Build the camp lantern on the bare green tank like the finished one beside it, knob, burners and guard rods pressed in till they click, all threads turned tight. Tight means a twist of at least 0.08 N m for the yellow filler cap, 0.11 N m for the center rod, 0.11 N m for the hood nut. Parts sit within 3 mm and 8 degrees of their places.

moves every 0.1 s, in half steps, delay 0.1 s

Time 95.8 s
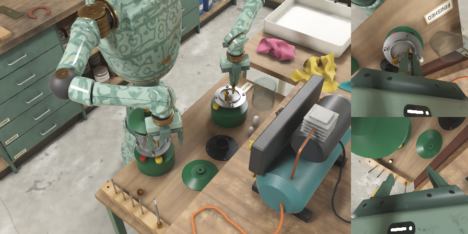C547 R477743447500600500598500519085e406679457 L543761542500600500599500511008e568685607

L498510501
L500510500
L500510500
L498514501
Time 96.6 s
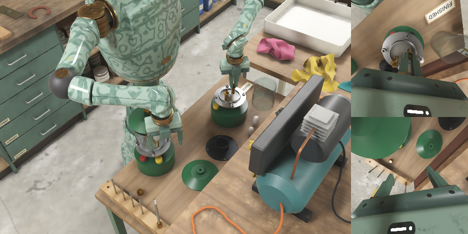C547 R477743447500600500598500519085e406679457 L543763542500600499599500511008e567686607

L500512503
L500502503
L500500503
L500500503502500499516
hold
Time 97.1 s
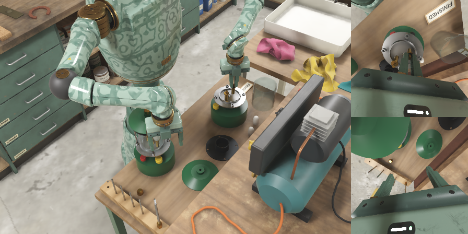C547 R477743447500600500598500519085e406679457 L543763542500600500599500511008e567686607

hold
L500498500
L500494500
L500476500
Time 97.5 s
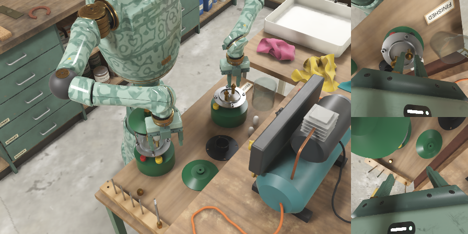C547 R477743447500600500598500519085e406679457 L543763542500600500599500511024e567686606

L503456498498500501505
L522440483498492501500
L546440465500482500511
L567476446501470502500
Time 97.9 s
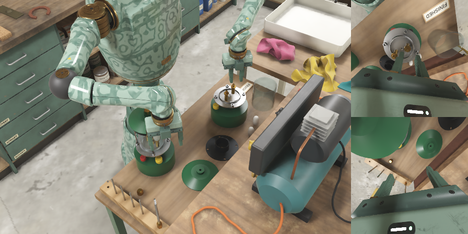C547 R477743447500600500598500519085e406679457 L546754540500600499599500515040e568681607

L580522437501464502508
L577562442500462500500
L565584450499468498500
L545602466499480498500
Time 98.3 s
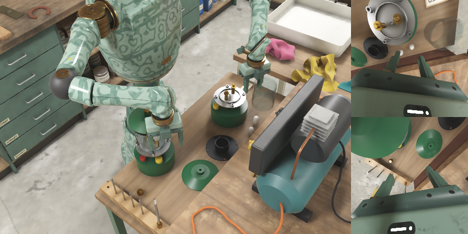C547 R477743447500600500598500519085e406679457 L561760527499600501592501539048e565683598

L526610481
L511602494
L503584500
L498562501
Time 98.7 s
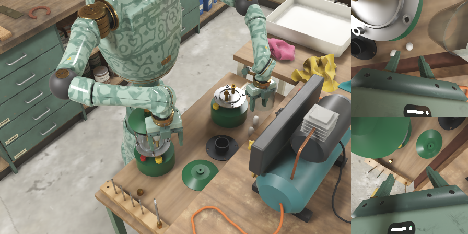C547 R477743447500600500598500519085e406679457 L566781524499600501590501544048e558697590

L498542501e484518489
L500520500e494506495
L500506500e499500498
hold
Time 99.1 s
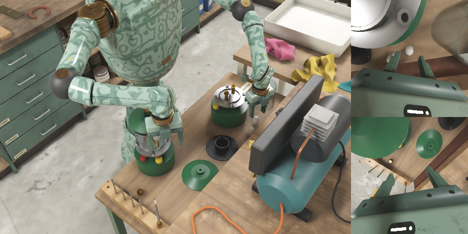C547 R477743447500600500598500519085e406679457 L566788524499600500590500544048e554702588

hold
hold
L498514501
L497532502
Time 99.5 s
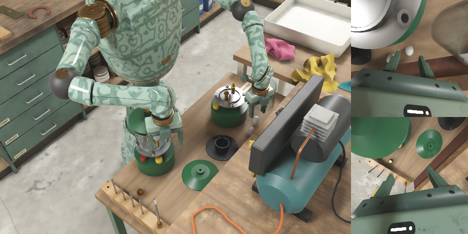C547 R477743447500600500598500519085e406679457 L566789524500600500590500544048e554702588

L497544502
L498546501
L498540501
L500530500
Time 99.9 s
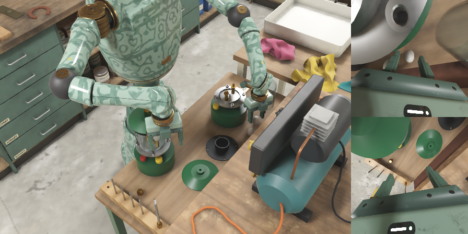C547 R477743447500600500598500519085e406679457 L566798524499600500590501544048e550707586

L500516500
hold
hold
L498498501499500498497
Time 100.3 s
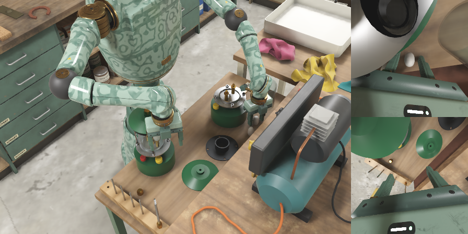C547 R477743447500600500598500519085e406679457 L566801524500600500590500544048e547710584

L498498501499500498496
L500498500500500500500
L500500500500500500497
hold
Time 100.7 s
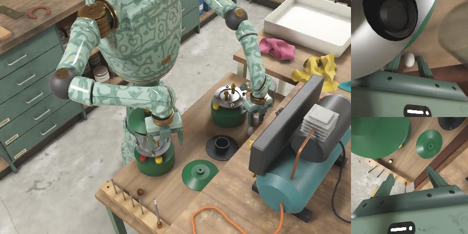C547 R477743447500600500598500519085e406679457 L566801524500600500590500544041e548710585

L500500503500500500497
L501498502
L500498500500500500497
hold
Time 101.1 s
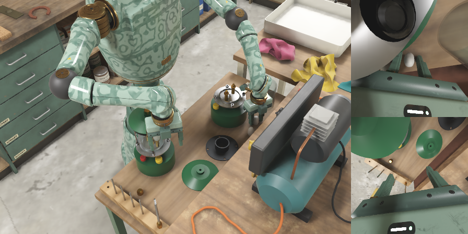C547 R477743447500600500598500519085e406679457 L566801524500600500590500544035e548710585

L498498501500500500497
hold
L501500502500500500497
L500500500
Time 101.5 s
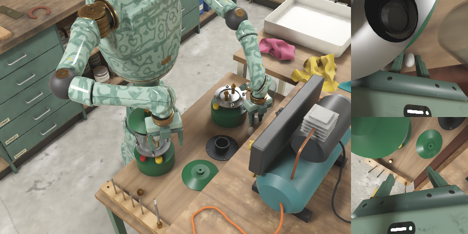C547 R477743447500600500598500519085e406679457 L566801524500600500590500544029e548710585

L499500498500500500497
hold
L498498501500500500497
hold
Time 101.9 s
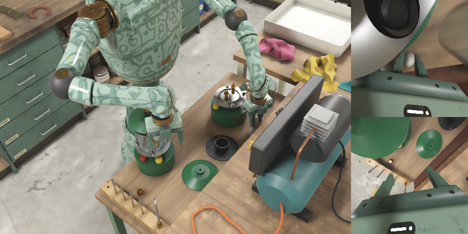C547 R477743447500600500598500519085e406679457 L566801524500600500590500544024e547710584

hold
hold
hold
L500474500
L500444500
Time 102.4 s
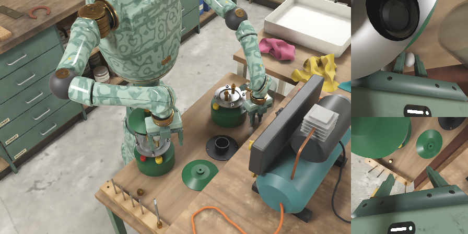C547 R477743447500600500598500519085e406679457 L566800524500600500590500544024e548710585

L498408501
L492386503e553426530
L480374507
L463374511501504502500
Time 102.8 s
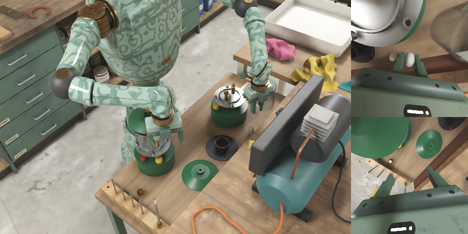C547 R477743447500600500598500519085e406679457 L565780524501600499590500544024e557699590

L439384516501520502500
L420396523501538502500
L403414528503548500500
L396432528503548500500
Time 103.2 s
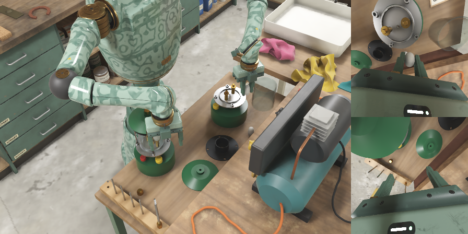C547 R477743447500600500598500519085e406679457 L552757528501600499596500527024e564684597

L409474526503538500500
L432512519501528502500
L463532511
L485534504
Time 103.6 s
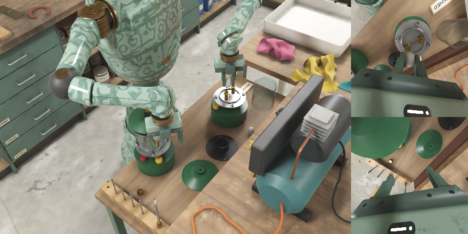C547 R477743447500600500598500519085e406679457 L535754532500600500600500502024e564680597

L498520501
L498508501
hold
L500498500500502500500
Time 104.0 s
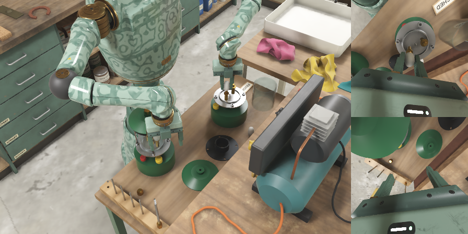C547 R477743447500600500598500519085e406679457 L534758532500600500600500502024e564683596

L500498500
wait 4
L500500500
L500502500
L500506500
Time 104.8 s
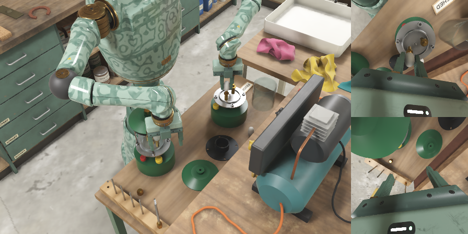C547 R477743447500600500598500519085e406679457 L534758532500600500600500501024e564683596

L500510500
L498512501
L498512501
L500512500
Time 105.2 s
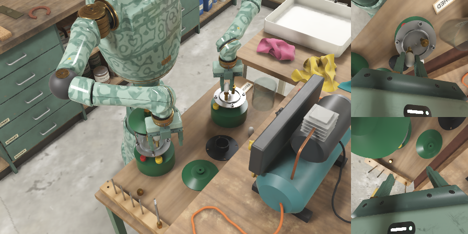C547 R477743447500600500598500519085e406679457 L534760532500600500600500501024e564685596

L500510500
L501510502
L500508503
hold
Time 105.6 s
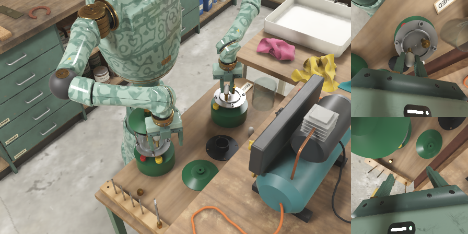C547 R477743447500600500598500519085e406679457 L534762532500600500600500501024e563686596

L498502501
hold
L500500500
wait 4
L498500501500500500511
hold
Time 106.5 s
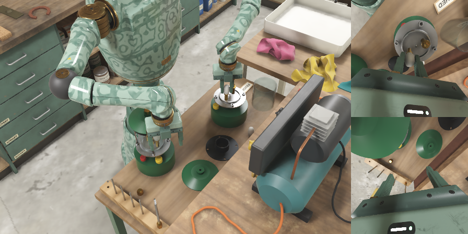C547 R477743447500600500598500519085e406679457 L535762532500600500600500501024e563686596

hold
hold
L500488500
L498470501
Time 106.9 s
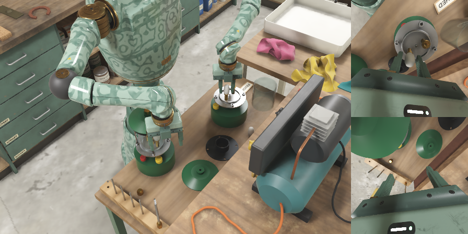C547 R477743447500600500598500519085e406679457 L534762532500600500600500501035e563686596

L500442500
L503412498
L512410489499490498500
L526440475498470497500
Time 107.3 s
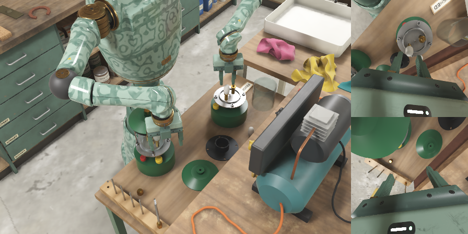C547 R477743447500600500598500519085e406679457 L535748532500600499600500502035e564679596

L538484461495448496503
L546524455492430496500
L549556453491420494504
L554578449490418493500
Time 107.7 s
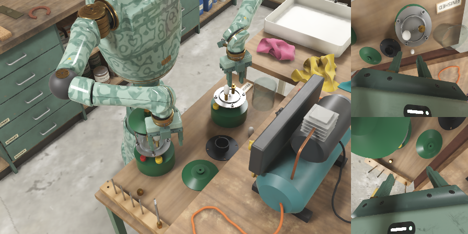C547 R477743447500600500598500519085e406679457 L543747523504600497591498541041e563674593

L556588448490418493500
L554586449490418493500
L547584457490426493503
L537586467492444493500
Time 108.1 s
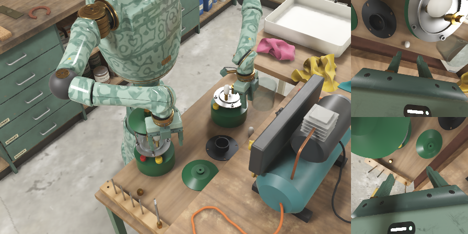C547 R477743447500600500598500519085e406679457 L555765513511599495552498585044e557684584

L527588477494466495500
L516584485
L508572494
L502552499499500498500
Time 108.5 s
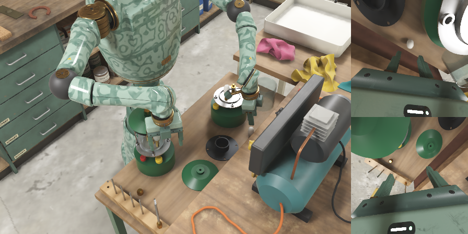C547 R477743447500600500598500519085e406679457 L560784508515599495533500595044e547699576

L500532500
hold
hold
L498500501
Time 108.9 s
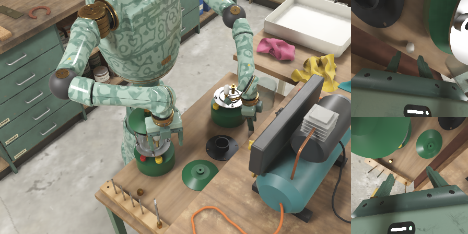C547 R477743447500600500598500519085e406679457 L560788508515599495532500595044e544702576

hold
hold
hold
L500514500
L500532500
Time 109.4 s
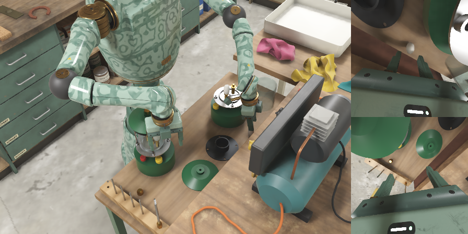C547 R477743447500600500598500519085e406679457 L560789508515599495533500595044e544702576

L498544501
L501544502
L500538500
L500528500
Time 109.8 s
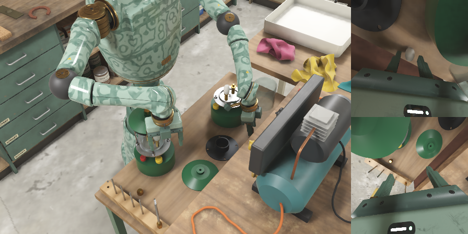C547 R477743447500600500598500519085e406679457 L560798508515599495533500595044e536709573

L498516501
hold
hold
hold
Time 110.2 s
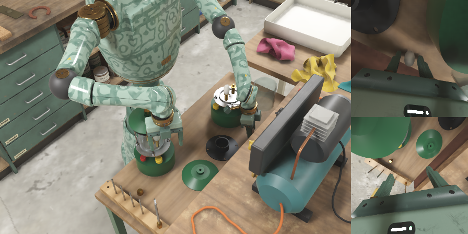C547 R477743447500600500598500519085e406679457 L560801508515599495533500595044e534711572

hold
L500498500500500500497
L500498500500500500496
hold
L498500501500500500497
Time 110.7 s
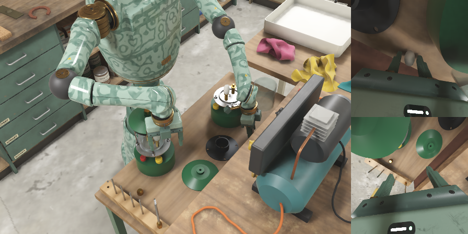C547 R477743447500600500598500519085e406679457 L560800508515599495533500595040e533711572

hold
L500500500500500500497
hold
L500498500500500500497
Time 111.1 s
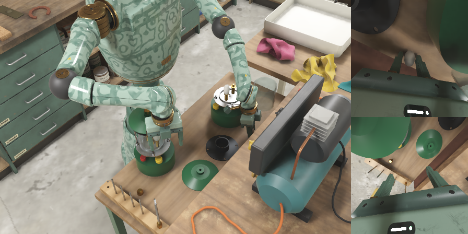C547 R477743447500600500598500519085e406679457 L560801508515599495533500595034e533711571

hold
L501498502500500500497
hold
L498498501500500500497
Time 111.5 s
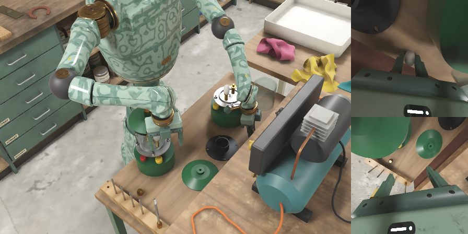C547 R477743447500600500598500519085e406679457 L560800508515599495533500595028e533711571

hold
L500500500500500500497
L500500500
hold
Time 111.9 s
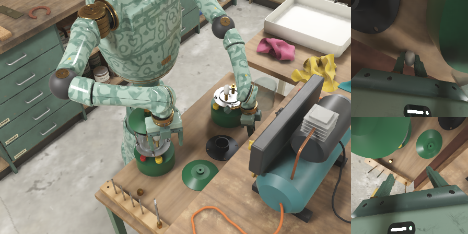C547 R477743447500600500598500519085e406679457 L560800508515599495533500595024e533711571

L498500501500500500496
L498500501500500500509
hold
hold
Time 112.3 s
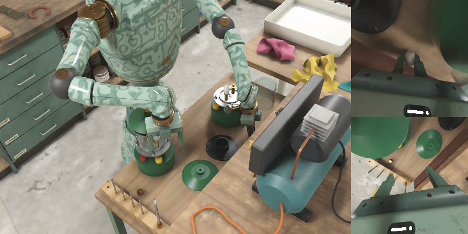C547 R477743447500600500598500519085e406679457 L560800508515599495533500595024e533711571

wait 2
L500474500
L498444501e561454521
L501408504
L497382510500502500500
